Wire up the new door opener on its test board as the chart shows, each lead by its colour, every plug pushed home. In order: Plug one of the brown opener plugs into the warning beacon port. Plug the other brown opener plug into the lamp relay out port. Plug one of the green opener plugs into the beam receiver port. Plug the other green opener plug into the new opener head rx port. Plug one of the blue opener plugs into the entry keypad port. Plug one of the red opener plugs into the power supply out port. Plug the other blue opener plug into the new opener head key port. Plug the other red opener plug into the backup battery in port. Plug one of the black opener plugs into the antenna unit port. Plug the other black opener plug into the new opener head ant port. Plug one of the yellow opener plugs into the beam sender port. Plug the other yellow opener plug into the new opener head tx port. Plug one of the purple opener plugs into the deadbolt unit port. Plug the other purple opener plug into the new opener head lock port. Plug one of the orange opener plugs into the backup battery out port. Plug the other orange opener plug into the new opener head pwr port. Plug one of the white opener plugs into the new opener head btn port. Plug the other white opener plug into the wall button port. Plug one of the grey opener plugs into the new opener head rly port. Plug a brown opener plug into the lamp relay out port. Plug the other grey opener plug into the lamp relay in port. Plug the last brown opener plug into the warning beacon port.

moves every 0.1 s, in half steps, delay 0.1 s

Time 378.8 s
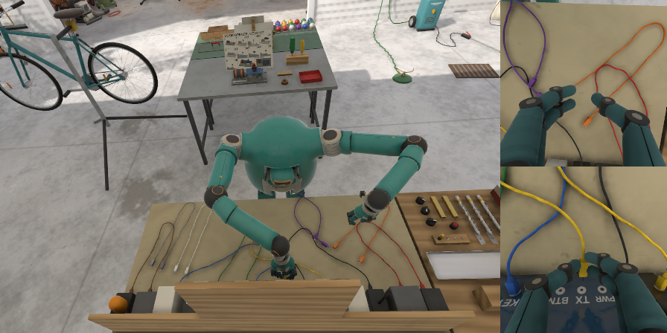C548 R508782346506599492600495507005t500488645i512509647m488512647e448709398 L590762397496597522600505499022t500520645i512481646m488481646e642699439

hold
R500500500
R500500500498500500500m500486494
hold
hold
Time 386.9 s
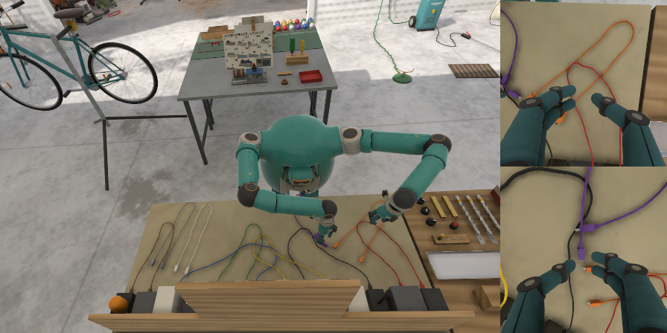C548 R555780388506600501561495579022t500480645i512519646m488519647e479706398 L612762396496597523600505499022t500520645i512481646m488481646e664699439

R539512467502500502500
R557518453504500504500
R565522446502500504500
R555528455500500502500
R537534467500500502500
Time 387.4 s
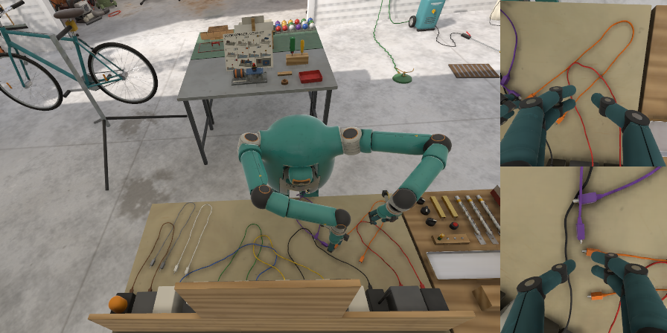C548 R567784379504600504562494579022t500480645i512519646m488519647e494712399 L612762396496597523600505499022t500520645i512481646m488481646e664699439

R516540484
R498540500e502516500
R484526512e478502493
R474508521e464492489
R469500523e458488491
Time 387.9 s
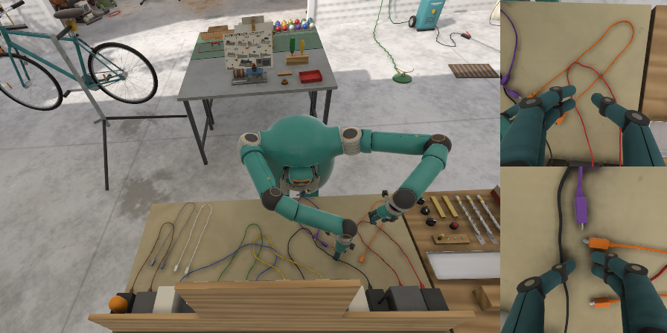C548 R570793376503600504562495579022t500480645i512519646m488519647e500718400 L612762396496597523600505499022t500520645i512481646m488481646e664699439

R467498525
R469500525
R469502525
R469500525
R469500525
